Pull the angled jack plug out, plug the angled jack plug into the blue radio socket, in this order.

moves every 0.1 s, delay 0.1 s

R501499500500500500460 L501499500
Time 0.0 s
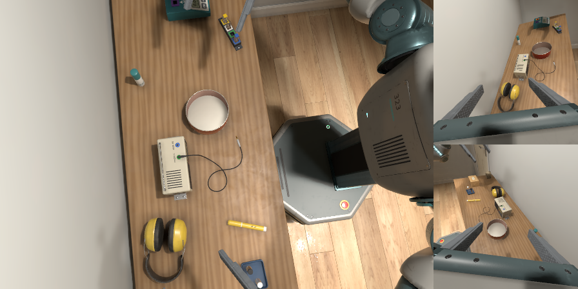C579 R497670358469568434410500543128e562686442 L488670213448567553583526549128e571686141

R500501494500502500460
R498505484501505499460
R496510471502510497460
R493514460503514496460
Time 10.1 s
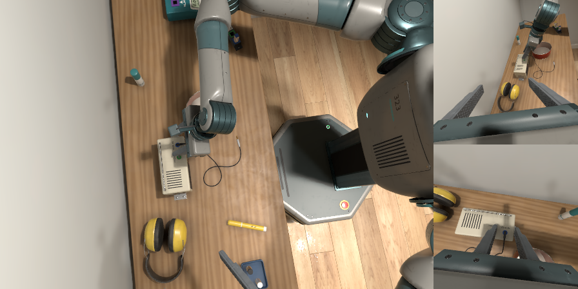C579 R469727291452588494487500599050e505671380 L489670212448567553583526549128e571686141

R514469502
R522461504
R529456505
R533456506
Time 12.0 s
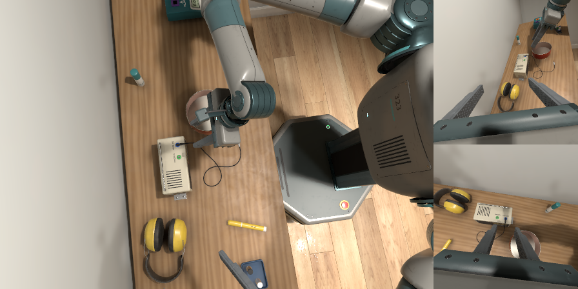C579 R486703293452588494487500599050e504654380 L489670212448567553583526549128e571685140

hold
hold
hold
hold
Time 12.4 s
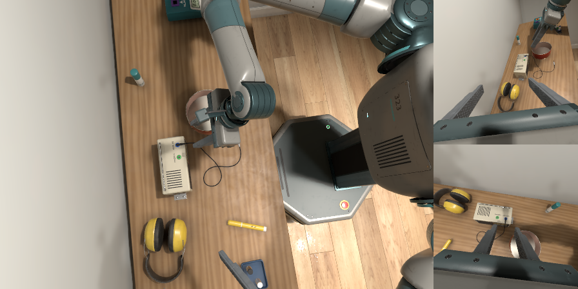C579 R486703293452588494487500599050e504654380 L489670212448567553583526549128e571685140

hold
hold
hold
hold
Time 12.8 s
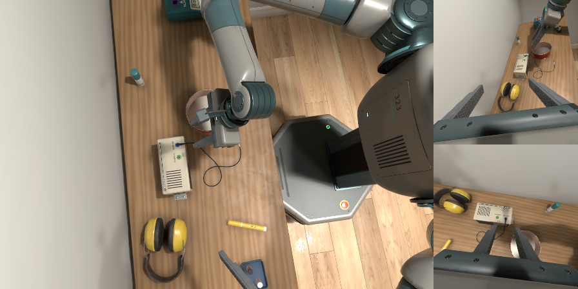C579 R486703293452588494487500599050e504654380 L489670212448567553583526549128e571685140

done
